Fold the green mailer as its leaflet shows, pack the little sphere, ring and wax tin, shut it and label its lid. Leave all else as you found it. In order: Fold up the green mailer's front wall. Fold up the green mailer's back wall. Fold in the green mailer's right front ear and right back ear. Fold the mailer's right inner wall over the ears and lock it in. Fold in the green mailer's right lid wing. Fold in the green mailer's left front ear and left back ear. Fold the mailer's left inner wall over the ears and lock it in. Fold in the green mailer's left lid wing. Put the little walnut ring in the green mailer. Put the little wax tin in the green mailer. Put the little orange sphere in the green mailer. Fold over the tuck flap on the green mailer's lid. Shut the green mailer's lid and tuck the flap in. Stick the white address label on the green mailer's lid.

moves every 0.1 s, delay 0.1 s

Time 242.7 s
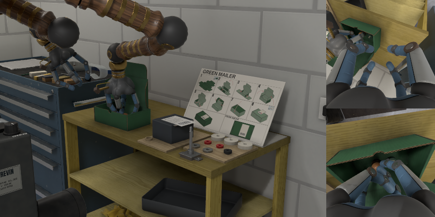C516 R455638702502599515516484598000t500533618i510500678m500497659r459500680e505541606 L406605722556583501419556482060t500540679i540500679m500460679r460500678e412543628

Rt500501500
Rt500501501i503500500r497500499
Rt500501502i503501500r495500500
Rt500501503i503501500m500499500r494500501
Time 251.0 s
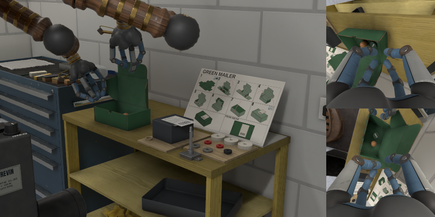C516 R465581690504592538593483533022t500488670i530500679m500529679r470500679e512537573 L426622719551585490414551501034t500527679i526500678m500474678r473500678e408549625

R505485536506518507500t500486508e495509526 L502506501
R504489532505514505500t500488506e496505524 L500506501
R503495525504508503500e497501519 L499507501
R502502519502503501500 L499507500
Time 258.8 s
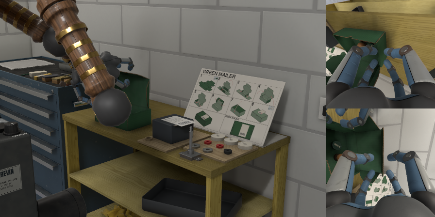C516 R457591695543533584578440483059t500460679i540500679m500539679r461500679e462587540 L428626720552585489415552500035t500527679i528501679m500473679r473500679e408550627

Re473512495 Li511519504
Re474511496 Li511518504
Re474510497
Re477508498
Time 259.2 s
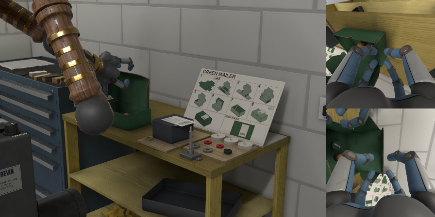C516 R457591695543533584578440483059t500460679i540500679m500539679r461500679e450592538 L428626720552585489415552500035t500527679i527501679m500473679r473500679e408550627

Re484506499
Li511518503
R499500500 Li511518503
hold
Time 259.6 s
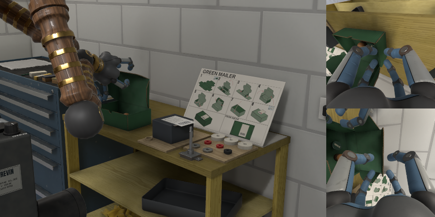C516 R457591695543533584578440483059t500460679i540500679m500539679r461500679e443594537 L428626720552585489415552500035t500527679i528501679m500473679r473500679e408550627

hold
R500502498499499500500 L497509499t500501500i512517503m500499500r499500500
R505505486494494502500 L496507499t500507500i518517503m500493500r494500500
R511507473488488503500 L495504498t500512500i525517502m500488500r488500500
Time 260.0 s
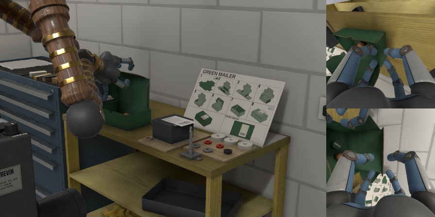C516 R457591694542535584579440486059t500460679i540500679m500539679r461500679e444594536 L428626720552585489415552500036t500528679i528501679m500472679r472500679e408550627

R514507468485485504500 L495501497t500511500i526516502m500489500
R514506470485485505500 L496498496i523513501
R514505473486485505500e556447481 L497497498i515512500
R512503478487486506500e551447486 L497495499i507506500e502494496
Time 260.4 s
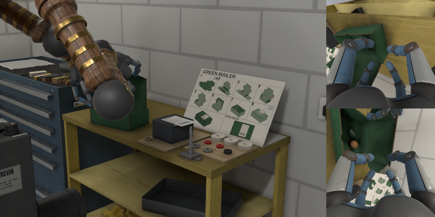C516 R463595681521554581582445515059t500460679i540500679m500539679r461500679e465577524 L426625719551585489414551501059t500540679i552514680m500461679r461500679e407550626

R511501483488487508500e550445493 L496491500500499500500i500501500e504491499
R512500487489487509500e547446500 L496489502497497501500i489490500e506490505
R514500492490488511500e547443506 L494489506492494503500i485487499e510488517
R515499497491489512500e547438512 L493489509487491504500i487489499e513484527
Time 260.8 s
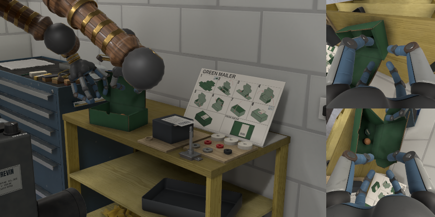C516 R468596673498569572583460540059t500460679i540500679m500539679r461500679e485555520 L425621720550586488414550496060t500540679i551512680m500461679r461500679e409548626

R517498501492489512500e542440517 L492490512483489506500i492491499e515481536
R518497503492490512500e530458518 L491491514480487507500i496494499e514480543
R519497505493490512500e517483519 L490490515478485507500e513479548
R521497506493489513500e509506523 L488487517474482509500e510477557
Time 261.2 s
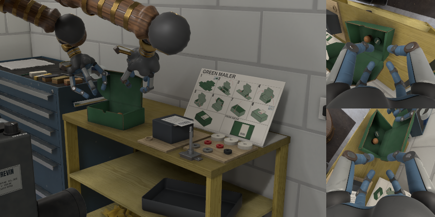C516 R476595673475575561581481556059t500460679i540500679m500539679r461500679e501533526 L422616724546585474413537468060t500540679i540501679m500460679r461500679e415541641

R523497508493489515500e509511530 L487485519470480510500e508471566
R523497510493490514500 L487484520471480510500e506456571
R521498511494491512500 L489483518474483509500e503446568
R517498510496494509500 L493481514481488506500e499452554
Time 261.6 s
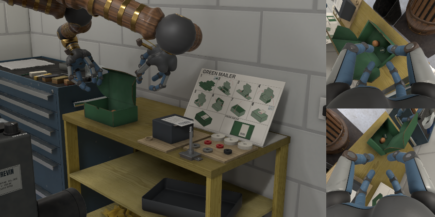C516 R485593677451573548572504569059t500460679i540500679m500539679r461500679e506535538 L417609732545576453425504434060t500540679i540500679m500460679r461500679e418528668

R513498508498496505500 L499479511488492504500e498457537
R508499508 L516474514494496502500e498448529
R503501510500500500500 L532472518e496441527
R499501515e503499510 L538477515e495448519
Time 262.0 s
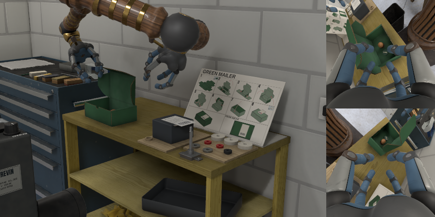C516 R491592681443570543568511573059t500460679i540500679m500539679r461500679e509535548 L422598738547570446432489427060t500540679i540500679m500460679r461500679e418506686

R496501520e505501522 L538486506e498467506
R492501523e505501525 L537493490e503482488
R490500521e505499523 L533496479e508490478
R493500511 L519498482e506495483
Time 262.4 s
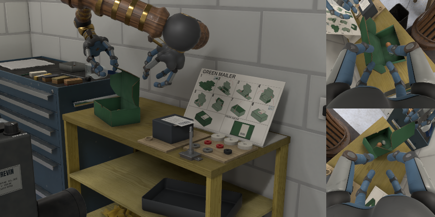C516 R489592690443570543568511573059t500460679i540500679m500539679r461500679e511536556 L438593738546570445432489428060t500540679i540500679m500460679r461500679e417491689

R497500502
hold
hold
hold
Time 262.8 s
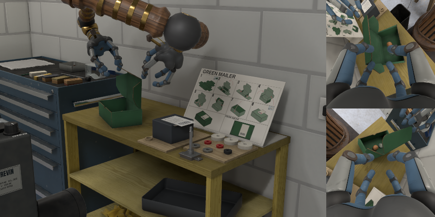C516 R488592691443570543568511572059t500460679i540500679m500539679r461500679e511535558 L442592735546570446432489428060t500540679i540500679m500460679r461500679e419489684

R498501500500501500500 L499501502500501500500
R494501499500505499500 L496500511500504500500
R489501498501509499500 L492498520501508499500
R485500497501511499500 L494498521501510498500
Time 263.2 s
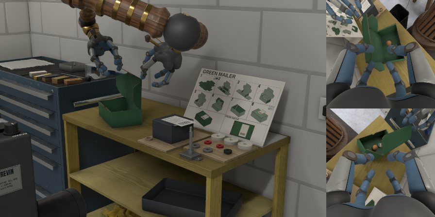C516 R487593692446571546572510569059t500460679i540500679m500539679r461500679e511536557 L441592738544570444429489431060t500540679i540500679m500460679r461500679e418490686

R484500497501511499500 L500499517501510498500
R486500498501511498500 L506501512501511499500
R487501498501511498500 L510501509501511499500
R486501497501511499500e499495488 L513501509501511498500e492508517
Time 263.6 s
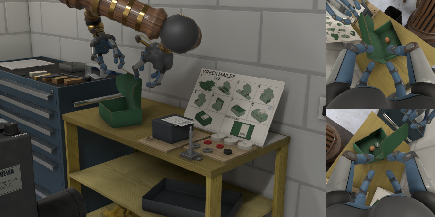C516 R481593691456571555583508556059t500460679i540500679m500539679r461500679e509536549 L442591745535570438418491443060t500540679i540500679m500460679r461500679e415495694

R486501497501512499500 L514502510501511498500e490508520
R486500498501511499500 L516503511501512498500
R486500498501510499500 L516503510501511498500
R490500499501506499500 L510503506501507498500
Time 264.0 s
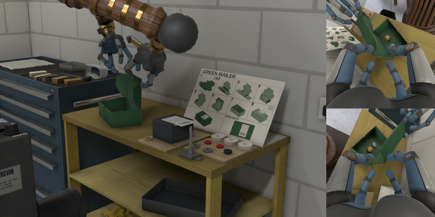C516 R476593690467571563591506541059t500460679i540500679m500539679r461500679e508535543 L449592749525570433409494459060t500540679i540500679m500460679r461500679e411500702

hold
hold
R499501499500500500500
hold
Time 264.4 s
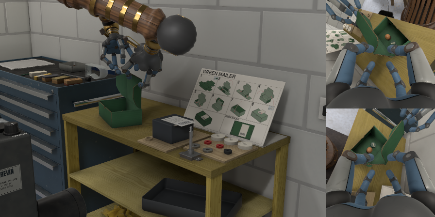C516 R475593690470570564592505538059t500460679i540500679m500539679r461500679e507536541 L451593750523570433407495463060t500540679i540500679m500460679r461500679e409502705

L498500500
R498500500
hold
L498499499
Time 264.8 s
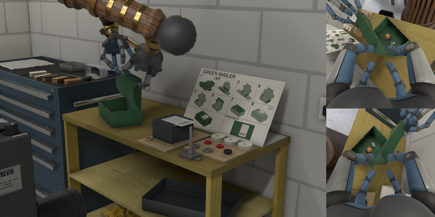C516 R475593690470570564593505538059t500460679i540500679m500539679r461500679e507536541 L451593750523570433407495463060t500540679i540500679m500460679r461500679e409502705

L498499499
hold
hold
R497504505499500501500 L500505494500500501500
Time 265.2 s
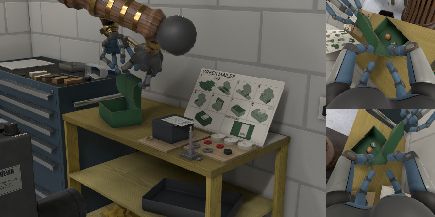C516 R475593690470570564593505538059t500460679i540500679m500539679r461500679e507536541 L451592750523570433407495463060t500540679i540500679m500460679r461500679e410502704

R495507510 L503509488500500502500
R494509512499500501500 L504510486
R494509510 L503510487499499501500
R493509508 L502510487
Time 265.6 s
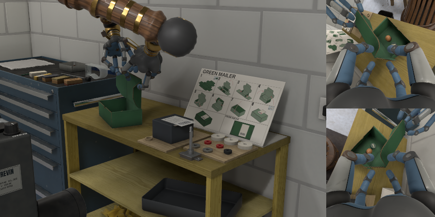C516 R474596694469571563592507538059t500460679i540500679m500539679r461500679e507538546 L453596746522571433408493463060t500540679i540500679m500460679r461500679e411503701

R493510507 L501509488500500500500
R493509506e501503509 L500507488
R492506506501500499500r499500500e501502509 L499505488501500499500
R490505506501500498500e501503509 L498504488501500497500
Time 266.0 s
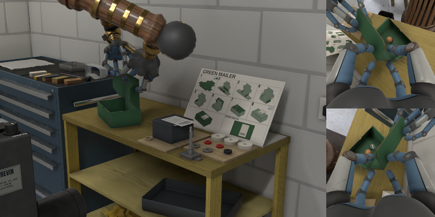C516 R471599698469571563592507538059t500460679i540500679m500539679r460500679e507541549 L453599741522571433408493462060t500540679i540500679m500460679r460500679e413505697

R488504506502500497500e500505508 L496503487501500496500e504495492
R487505503502500494500 L493504489502500495500r501500500e505495492
R485506500503500492500 L490505490503500492500e505495491
R482507497505500488500r503501499 L486507490504501488500e504494490
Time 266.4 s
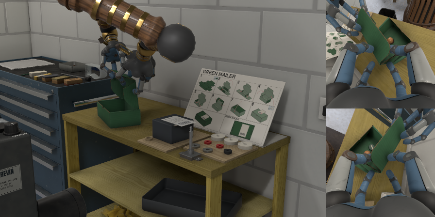C516 R467601699474571565593500538059t500460679i540500679m500539679r457499679e507543551 L452601737527571435408501462060t500540679i540500679m500460679r458500679e416503692

R482507496507500485500 L484506491505501486500r504500500
R487505498505500490500r505501499 L489505493503501490500
R493503500r506501499 Lr506500499
Ri498498500r507501499 L500502498499500499500
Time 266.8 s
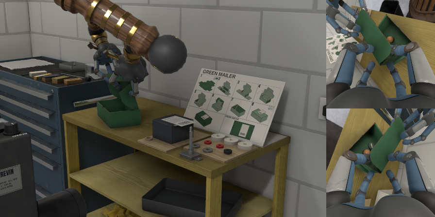C516 R463603697485570570591483537059t500460679i541501679m500539679r456500679e501550548 L447602734538570440409518463060t500540679i540500679m500460679r457499680e418500687

R498502502r508500499 Lr507501499
Rr508500499
Rr508500499 Lr507500499
Rr509500498
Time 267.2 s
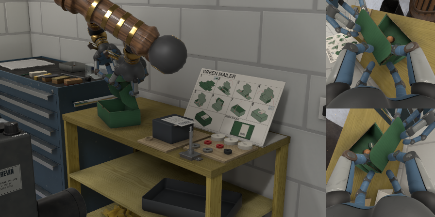C516 R463603697485570569591483537059t500460679i541501679m500539679r458500680e501550548 L447602735538571440409518462060t500540679i540500679m500460679r458500680e418500687

Ri497498499 Lr507501498
Ri496498499r509500498
Lr508501498
Ri496497499r510500497
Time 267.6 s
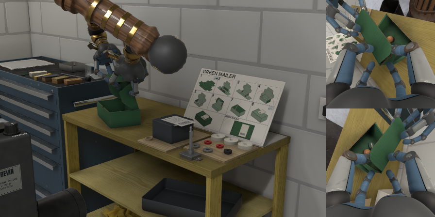C516 R463603697485570569591483537059t500460679i541501679m500539679r458500680e501550548 L447602735538571440409517462060t500540679i540500679m500460679r459500680e418500687

Ri495497499
R495502501502499499500r511500497 L498502496499501498500
R490505499503499494500 L493504494501501494500r509501497
R484508497505499490500r512500496 L487507492503500490500i499500500
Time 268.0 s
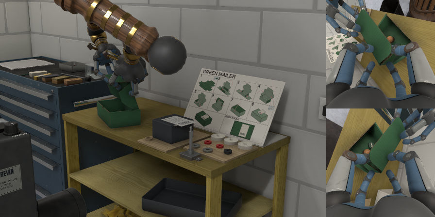C516 R462603697486570570591481537059t500460679i541500680m500539679r458500680e501551548 L446603735539570441409519463060t500540679i540500679m500460679r459500679e418500687

R483509496506499488500i494498498 L485508491504500487500
R484510497506499487500 L487509491504500486500r509502497
R486511497506500487500i493498498r512499496 L489510492504500486500
R486512497506500487500 L490511493503501487500e497505507
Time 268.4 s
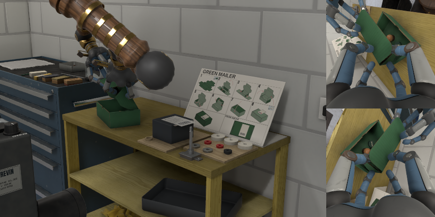C516 R457606695498566575586462535060t500460679i542500679m500539679r459500679e492561544 L441606732553566446415539464061t500540679i540500679m500460679r459500679e418501685

R487511497504499489500 L490511494503501489500t500499500r510501497
R488511497502498490500i492498498r512499496 L490510495504502492500i498499500
R491510495499496491500t500500501 L490509497506504495500
R493508493497495492500i491498497r512499496 L491507499507505497500
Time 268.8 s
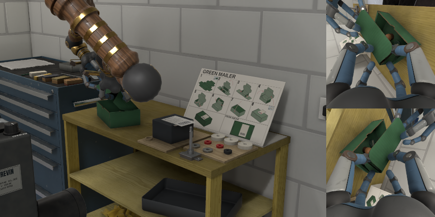C516 R453610693507561579578447534060t500460679i542500680m500539679r460501679e483569540 L437610731561562450421553469061t500540679i541500679m500460679r461500679e417504687

R496505495 L494504500505503499500t500499500i497500500
R498504498498499499500i492499497 Lr506499498
R499502500t500500499r505499498 Li497500499r504499498
Rr503499499 Lr502499499
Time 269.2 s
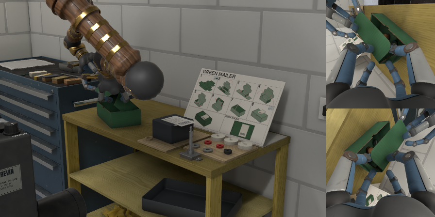C516 R452611691508563577574444538060t500460680i538499678m500539679r466500677e485567540 L435611731560564452421556475060t500539679i540499680m500460679r465501678e418506685

Rr502499499 Li498501499r501499499
Ri496500499r500499500 Lr500499500
R499501497r499500500 Lr499499500
R501498484500499500500i497501499r498500501 L495501498501500501500r499499501
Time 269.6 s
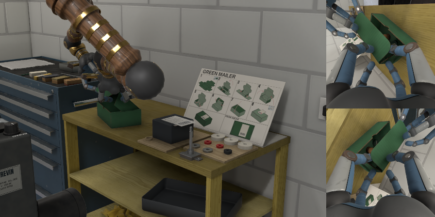C516 R452611691507563577574444539060t500460679i537499678m500539679r466500677e485567540 L435611731560564451421556475060t500539679i539500679m500460679r464500677e418506685

R505494473499499501500r496500501e512475476 L492502497504500503500i499501499r497500501
R513491475498499503500i503501501r495500502 L492501498506501505500t500501500r496500501
R521492486496500506500i505501501 L494500499507502506500i500501500r497500501
R530494500492502511500i505500502 L496501501508504507500i500501500e505495484
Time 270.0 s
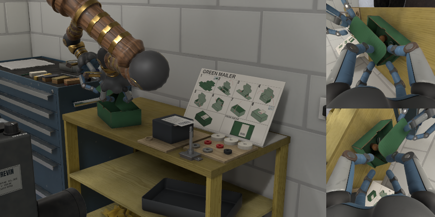C516 R456608682505565576575448541060t500460679i536500678m500539679r462500678e488559532 L432611730556570455418553479060t500540679i539500678m500460679r462500678e419505681

R536495512488503515500i503500501 L496502502508504507500
R539496517487503516500 L497501503508504507500i500501500
R536497521487503516500 L498500502508505507500
R534498524487504515500 L498500500507505506500
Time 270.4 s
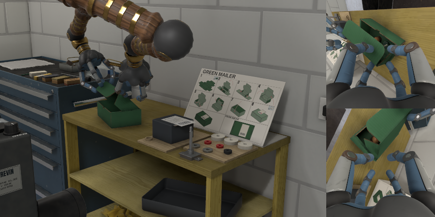C516 R472607686492577564586473544060t500460679i540500679m500539679r461500679e505539541 L431612732545580460411545491061t500540679i540500679m500460679r460500679e421504673

R530501531486503514500e520478551 L498500499506503505500
R525507541484502514500e506511559
R518514548484502514500e499522570 L498501500
R511518550486501511500e491528571
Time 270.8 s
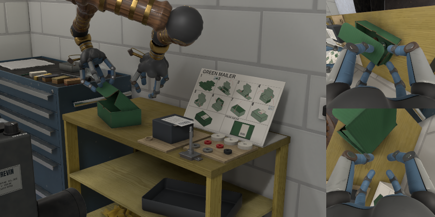C516 R485609701476586546590503543060t500460679i540500679m500539679r461499679e513531563 L431611731539585464409541497061t500540679i540500679m500460679r460500679e423504667

R506520549488501509500e483532570
R499525545490501508500e482522567
R493529541492501505500
R486535536495501502500 Lm499501500
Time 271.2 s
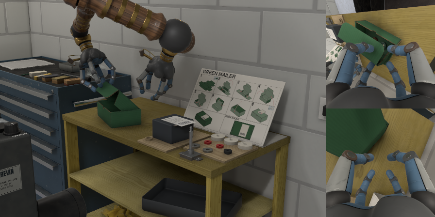C516 R486618722462588530588524540060t500460679i540500679m500539679r461500679e507542594 L431611732539585464409541497061t500540679i540500679m500460679r460500679e423504667

R480541530
R480538520 Li499500500m500502500
R484528511e488509516 Lm500502499
R488518503
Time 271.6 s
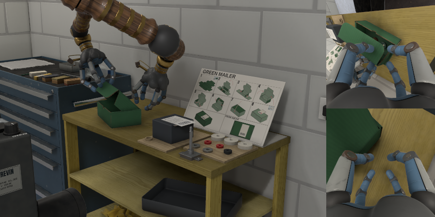C516 R479633734461588527588527539060t500460679i540500679m500539679r461500679e499548612 L431611732539585464409541497061t500540679i540500679m500460679r460500679e423504666

R489510498
R492504497 Li499499500
R496501498
hold
